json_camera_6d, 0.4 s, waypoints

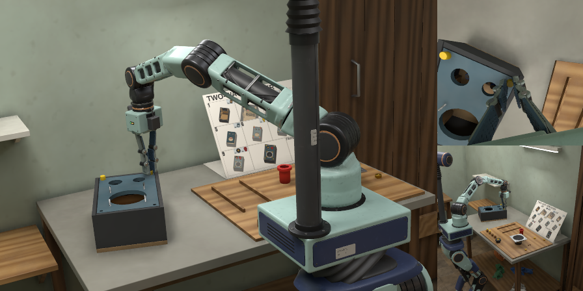R -209 65 1993, 7 94 33, 66 -29 69, 14. Base. Camera 796, -7 -95 -31
{"arm": {"position": [-0.209, 0.065, 1.993], "rotation": [-0.744, -0.172, 0.646, 0.665, -0.286, 0.690], "gripper": 0.014}, "base": [0.000, 0.000, 0.000]}

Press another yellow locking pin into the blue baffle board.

{"arm": {"position": [-0.209, 0.069, 1.994], "rotation": [-0.743, -0.166, 0.648, 0.666, -0.286, 0.689], "gripper": 0.000}, "base": [0.000, 0.000, 0.000]}
